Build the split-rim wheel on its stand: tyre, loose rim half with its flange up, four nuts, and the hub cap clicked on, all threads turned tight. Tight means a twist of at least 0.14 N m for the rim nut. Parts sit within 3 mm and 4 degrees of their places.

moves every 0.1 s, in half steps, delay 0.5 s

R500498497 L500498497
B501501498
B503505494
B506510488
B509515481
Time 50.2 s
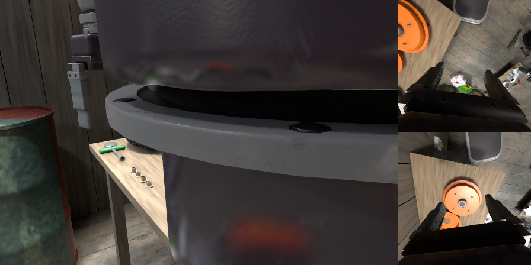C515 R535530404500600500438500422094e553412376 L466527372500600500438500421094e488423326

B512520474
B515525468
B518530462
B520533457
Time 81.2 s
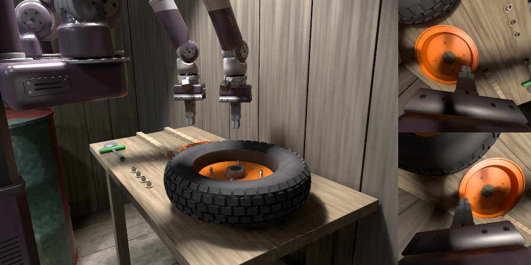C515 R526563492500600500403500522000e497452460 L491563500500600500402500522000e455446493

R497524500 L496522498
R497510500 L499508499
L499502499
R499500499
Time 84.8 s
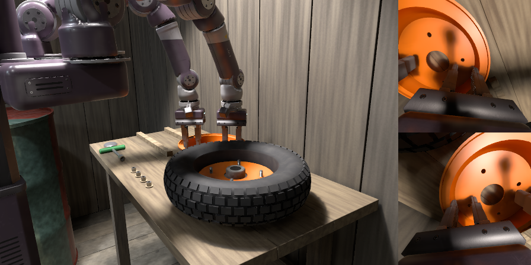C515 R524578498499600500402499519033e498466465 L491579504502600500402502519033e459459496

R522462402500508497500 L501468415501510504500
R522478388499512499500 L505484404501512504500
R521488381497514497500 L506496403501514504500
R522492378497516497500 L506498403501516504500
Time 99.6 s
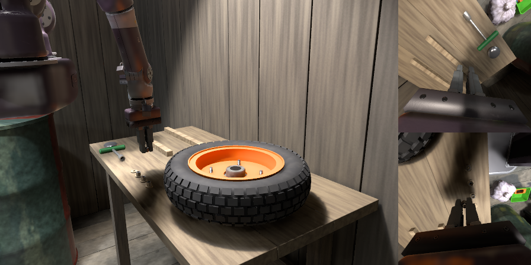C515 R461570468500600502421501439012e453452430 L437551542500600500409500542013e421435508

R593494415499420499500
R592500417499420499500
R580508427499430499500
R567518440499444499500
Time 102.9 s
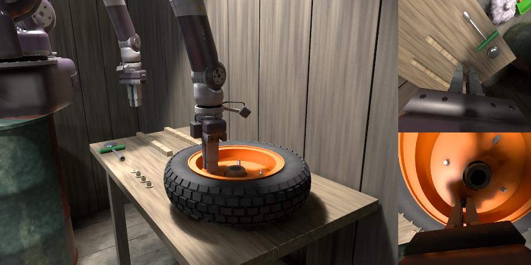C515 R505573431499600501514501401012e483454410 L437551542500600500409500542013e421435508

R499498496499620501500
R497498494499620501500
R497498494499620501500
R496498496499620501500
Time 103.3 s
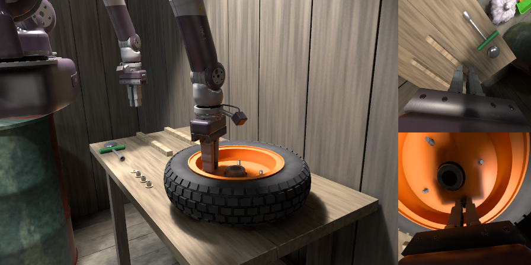C515 R505573431500600501432501426012e483454410 L437552542500600500409500542013e421435508

R496498496499618501500
R496498496499618501500
R495498494499618501500
R493498495499620501500
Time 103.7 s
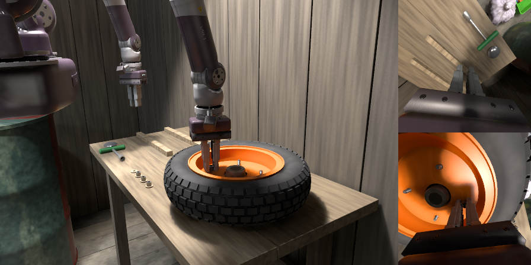C515 R505574431500600501400500495012e483454410 L437552542500600500409500542013e421435508

R493498495500620503500
R493498495500618503500
R493498498499620501500
R493498498499620501500
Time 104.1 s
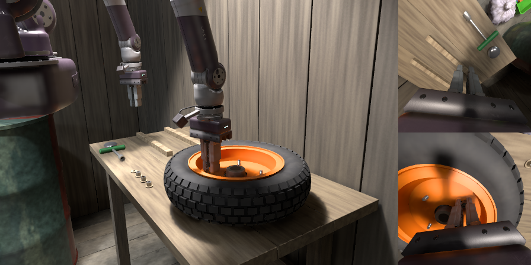C515 R505574431500600501432500574012e483454410 L437551542500600500409500542013e421435508

R493498498500620503500
R493498498500620503500
R494498500499620501500
R494498500500622500500
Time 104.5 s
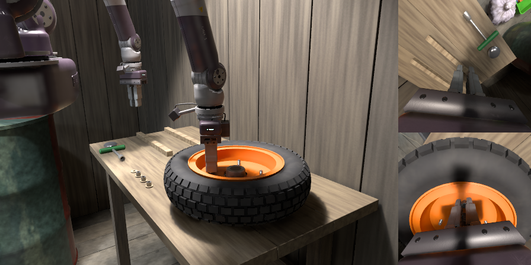C515 R506574431500600500525500597012e483454410 L437551542500600500409500542013e421435508

R496498501500620500500
R496498501500618500500
R496498501500612500500
R497498500501578501500
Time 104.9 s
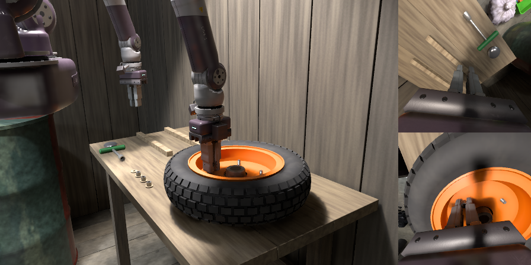C515 R505574430500600500591500541012e483454410 L437551542500600500409500542013e421435508

R497498500501540501510
R497498500500516500508
hold
hold
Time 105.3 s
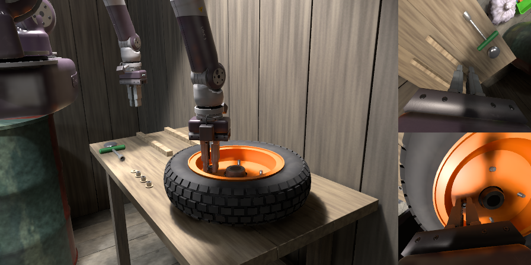C515 R505574430500600500590500457012e483454410 L437551542500600500409500542013e421435508

R500498497501492501500
R500498497501452501500
R499498499501408499500
R499498499501386499500
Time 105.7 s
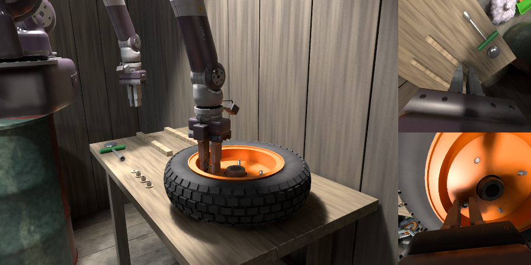C515 R505574431500600500581501441022e483454411 L436552542500600500409500542013e421435508

R499498499500382500500
R500498497500382500500
R500498497503382500500
R500498497503380500500
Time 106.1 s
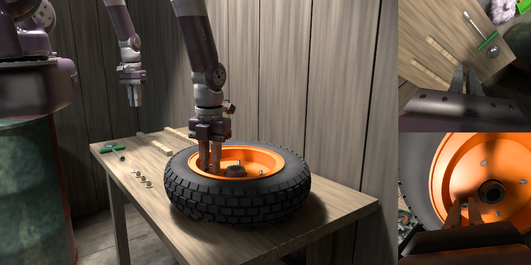C515 R505574431499600501596501472020e483454410 L437551542500600500409500542013e421435508

R497498497500380500500
R497498497500382500500
R499498499500384500500
R500498497503384500500
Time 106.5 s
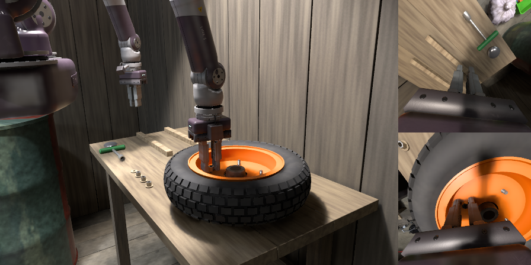C515 R505574431499600501583500555020e483454410 L437552542500600500409500542013e421435508

R500498497503382500500
R500498497500382500500
R497498497500382500500
R497498497500382500500
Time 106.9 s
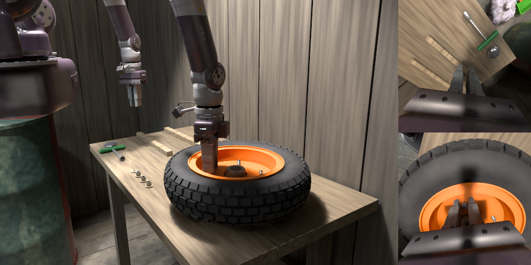C515 R505573431499600500521500598020e483454410 L437551542500600500409500542013e421435508

R499498499501382499500
R499498499501384499500
R500498497500384500500
R500498497500382500500
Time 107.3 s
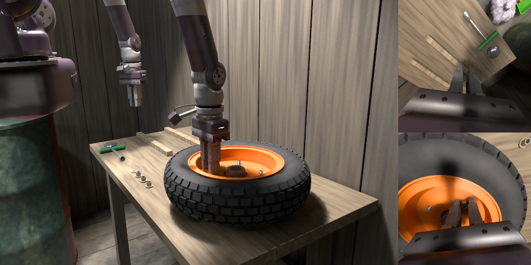C515 R505573431499600500431499572020e483454410 L437551542500600500409500542013e421435508

R499498499503382500500
R499498499503382500500
R500498497500384500500
R500498497500384500500
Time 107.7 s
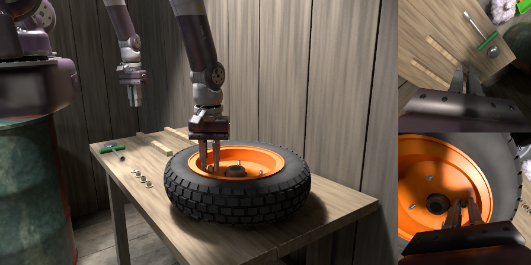C515 R505573431499600500400499493020e483454410 L437551542500600500409500542013e421435508

R499498499501390499487
R497498497501430499500
hold
hold
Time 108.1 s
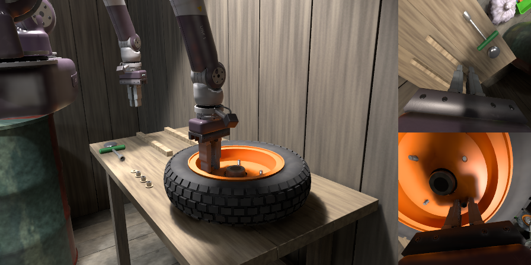C515 R505573431499600500441500419020e483454410 L437551542500600500409500542013e421435508

R499498499500508500495
R499498499500550500500
R499498499500594500500
R497498497500618500500
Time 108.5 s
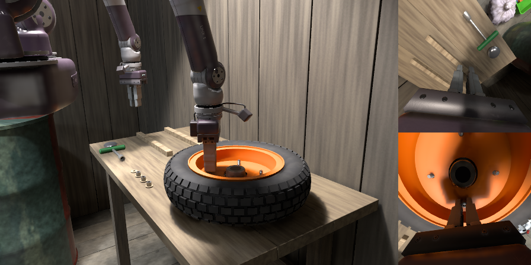C515 R505573431499600500490500401012e483454410 L437551542500600500409500542013e421435508

R499498496500620500500
R499498496499620501500
R499498496499622501500
R496498496499622501500
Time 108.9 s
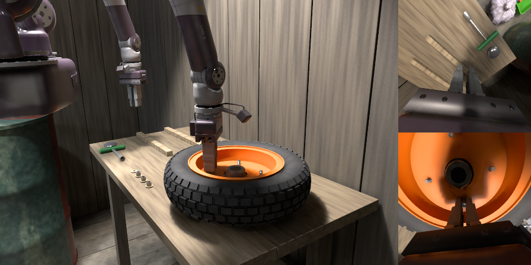C515 R505573431499600500456500410012e483454410 L437551542500600500409500542013e421435508

R496498496499620501500
R496498496499620501500
R496498496499622501500
R496498496499622501500
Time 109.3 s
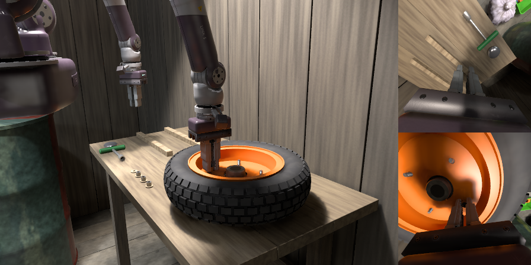C515 R505573431500600501405500467012e483454410 L437552542500600500409500542013e421435508

R494498497499620501500
R494498497499620501500
R494498497499622501500
R494498497500620500500
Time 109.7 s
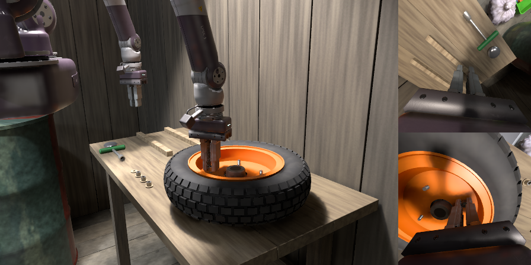C515 R505573431500600501422499563012e483454410 L437551542500600500409500542013e421435508

R494498497500620500500
R493498498500620503500
R493498498500620503500
R494498500500620500500
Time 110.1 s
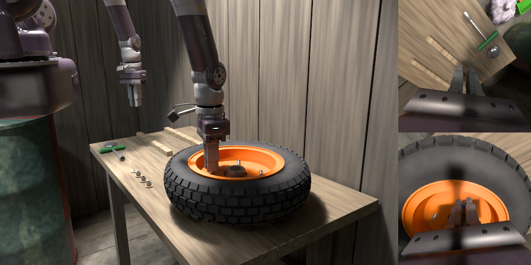C515 R506573431500600500500500600012e483454410 L437551542500600500409500542013e421435508

R494498500500622500500
R494498500500622500500
R496498501501614501500
R497498500501570501500
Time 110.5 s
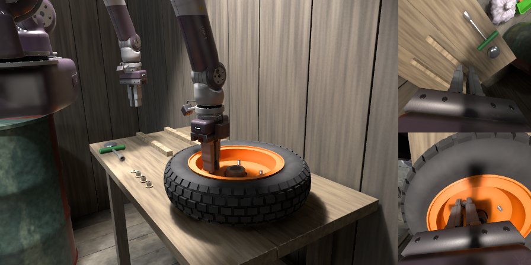C515 R505573430499600500570500571012e483454410 L437551542500600500409500542013e421435508

R497498500500526500500
hold
hold
R497498500501498501510
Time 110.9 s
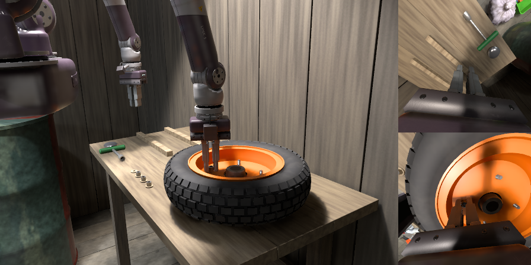C515 R505573430500600500598500480012e483454410 L437551542500600500409500542013e421435508

R497498500501498501508
R497498500500492500500
R499498499500452500500
R500498497501408501500
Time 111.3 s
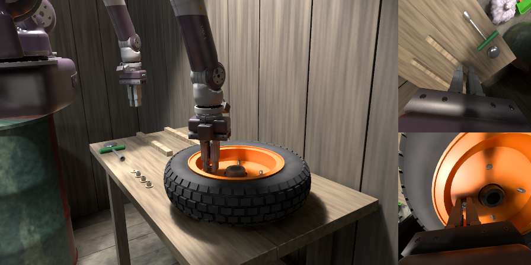C515 R505573430500600500595500469012e483454410 L437551542500600500409500542013e421435508

R500498497503386500500
R500498497501382499500
R499498499501382499500
R499498499500382500500
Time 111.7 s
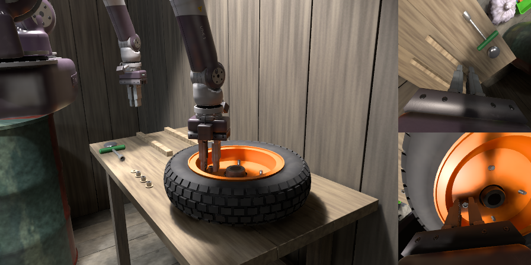C515 R505573431499600500599501483020e483454411 L436552542500600500409500542013e421435508

R497500497500382500500
R499500496501382501500
R500498497501382501500
R500498497501384499500
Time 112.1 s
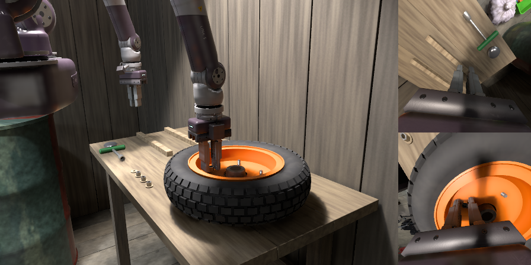C515 R505573431500600501584500555020e483454410 L437551542500600500409500542013e421435508

R499498499501382499500
R499498499500382500500
R499498499500382500500
R499500499500382500500
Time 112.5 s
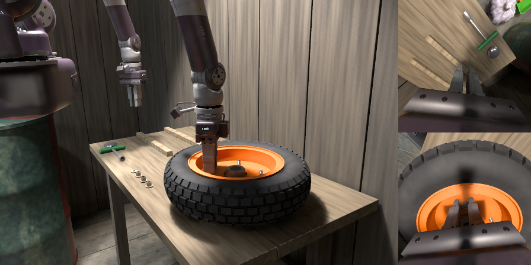C515 R505573431499600500501500600020e484454410 L437551542500600500409500542013e421435508

R497498497503382500500
R499498496503382500500
R500498497501382499500
R499500499500382500500
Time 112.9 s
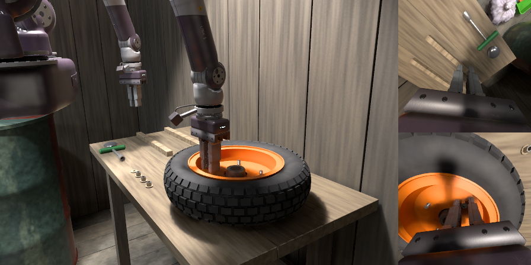C515 R505573431499600500432499573020e483454410 L436551542500600500409500542013e421435508

R499498499500384500500
R500498497501384499500
R500498497501382499500
R499498499501382499500
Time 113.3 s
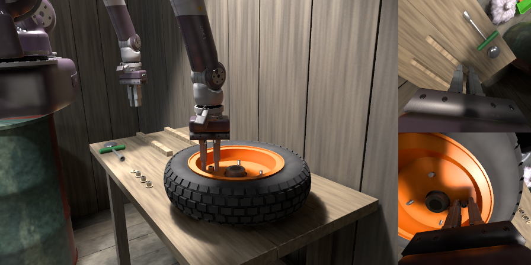C515 R505573431499600501401499483020e483454410 L437551542500600500409500542013e421435508

R499498499500382500500
R500498497500390500487
R500498497501430501500
hold
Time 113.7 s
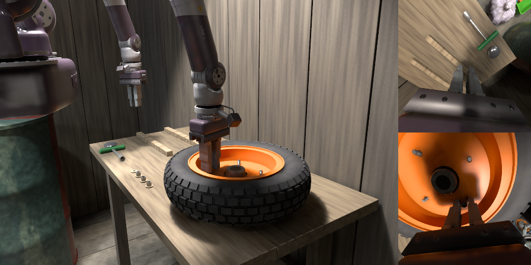C515 R505573431499600500440500420020e483454410 L437552542500600500409500542013e421435508

R499500499501496499500
R499500499501508499495
R499500499500550500500
R499500499500594500500
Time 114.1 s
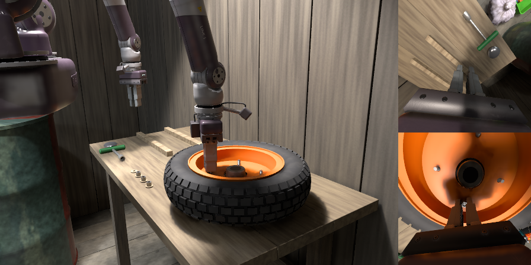C515 R505573431499600500519500402012e483454410 L437551542500600500409500542013e421435508

R499500499500614500500
R500500497499618501500
R499500496499620501500
R499500496499620501500
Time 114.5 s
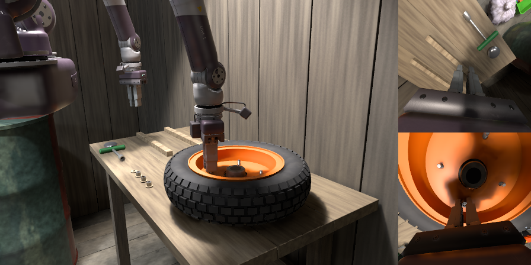C515 R505573431499600501506501400012e483454410 L437551542500600500409500542013e421435508

R499500496499620501500
R497500494499618501500
R496500496499618501500
R496500496499620501500
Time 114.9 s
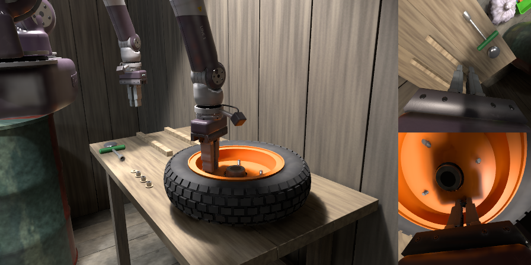C515 R505573431499600501437500423012e483454410 L436552542500600500409500542013e421435508

R496500496499620501500
R496500496499620501500
R495500494499620501500
R493500495500620503500
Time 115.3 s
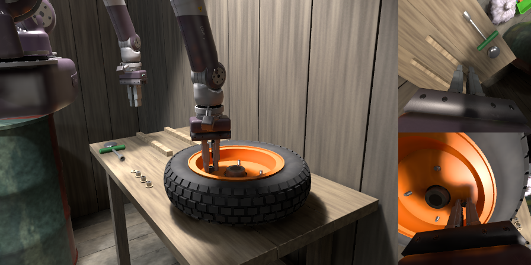C515 R505573431500600501400500500012e483454410 L437552542500600500409500542013e421435508

R493500495500618503500
R494500497500618503500
R494500497500620503500
R493500498500620503500
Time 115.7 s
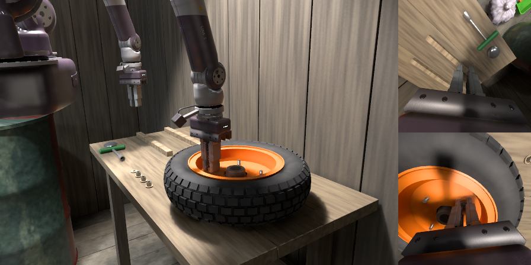C515 R506573431500600501446500584012e483454410 L437551542500600500409500542013e421435508

R493500498499620501500
R494500500499620501500
R494500500500618503500
R494500500501618501500
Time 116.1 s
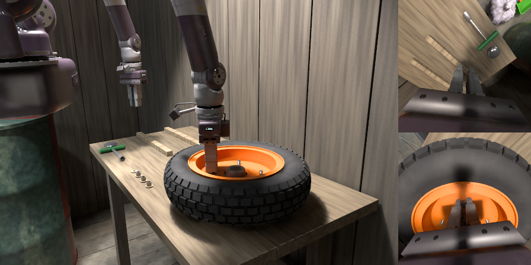C515 R506573431500600501531499595012e484454410 L437551542500600500409500542013e421435508

R494500500500620500500
R496500501500614500500
R496500501500578500500
R497500500500540500510
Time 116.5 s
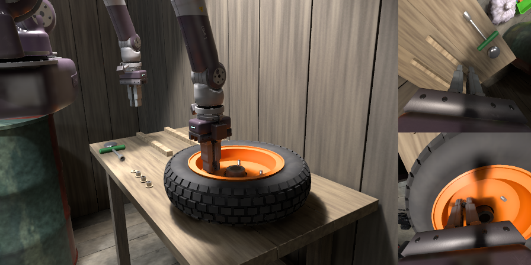C515 R505573430499600500593501537012e484454410 L437551542500600500409500542013e421435508

R497500500500514500508
R497498500500496500500
R499498499500452500500
R500498497501408501500
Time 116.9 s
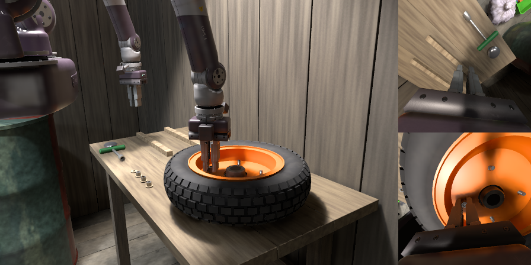C515 R505574430499600500594501466012e484454410 L437551542500600500409500542013e421435508

R500498497501386501500
R500498497503382500500
R499498499501382499500
R497498497501382499500
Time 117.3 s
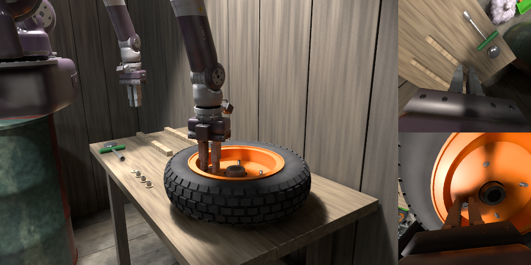C515 R505574431499600500595500469020e484454411 L436552542500600500409500542013e421435508

R497498497500382500500
R500498497501382501500
R500500497501382501500
R500500497501382499500
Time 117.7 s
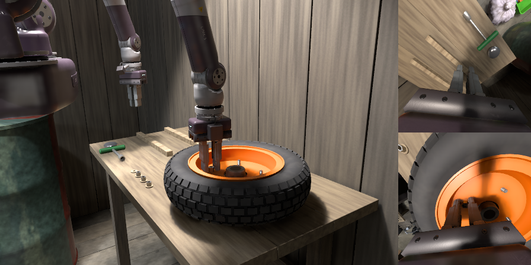C515 R505574431499600501591501542020e484454411 L437551542500600500409500542013e421435508

R499498499501382499500
R499498499500382500500
R499498499500382500500
R499498499501382501500
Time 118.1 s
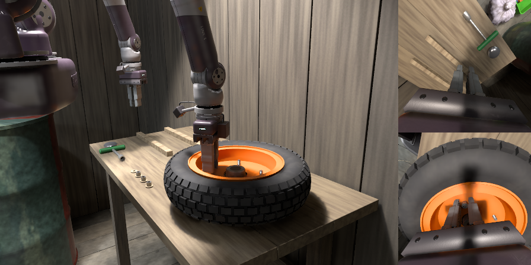C515 R505574431499600500515500599020e484454410 L437551542500600500409500542013e421435508

R499498496501382501500
R500498497501382499500
R499498499501382499500
R499498499501382499500
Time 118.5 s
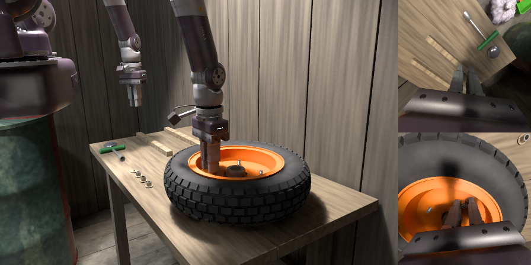C515 R505574431499600500443499582020e484454411 L436551542500600500409500542013e421435508

R500498497501384499500
R500498497500384500500
R497500497500382500500
R499500499503382500500
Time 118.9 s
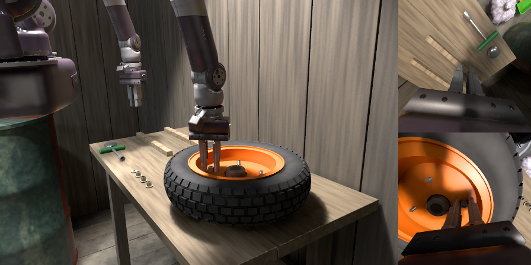C515 R505574431499600500400499497020e483454410 L437551542500600500409500542013e421435508

R500498497503384500500
R500498497501390499500
R499498499500430500500
hold
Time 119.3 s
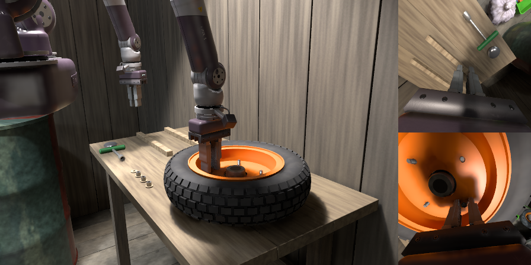C515 R505574431499600500438500422020e483454410 L437551542500600500409500542013e421435508

hold
hold
R499498496501500499487
hold
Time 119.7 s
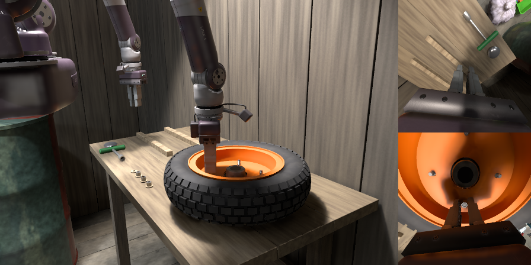C515 R505574431499600500506500400020e483454410 L437551542500600500409500542013e421435508

hold
hold
R499498499500528500500
R499500499499574501495
R499500499499606501500
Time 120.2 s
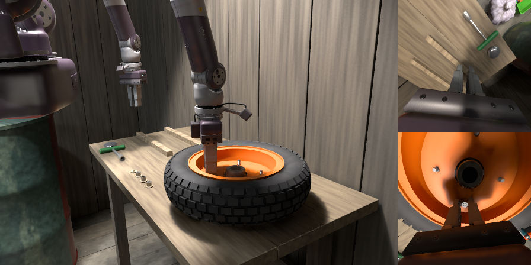C515 R505574431499600501508501400012e483454410 L437551542500600500409500542013e421435508

R499500499500618500500
R499500496500618500500
R499500496499618501500
R499500496499620501500
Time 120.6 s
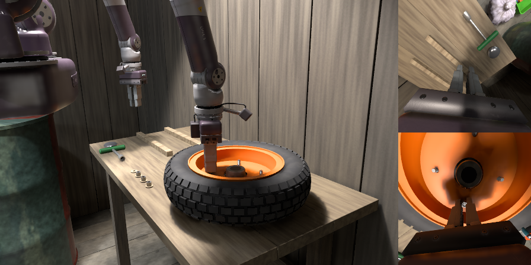C515 R505574431499600501493501400012e483454410 L437551542500600500409500542013e421435508

R496500496499620501500
R496500496499618501500
R496500496499618501500
R496498496499620501500
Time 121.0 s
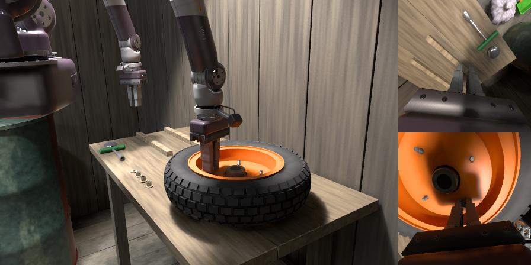C515 R505574431499600501426500432012e483454410 L437552542500600500409500542013e421435508

R496498496499620501500
R496498496499618501500
R494498497499618501500
R494500497500618503500
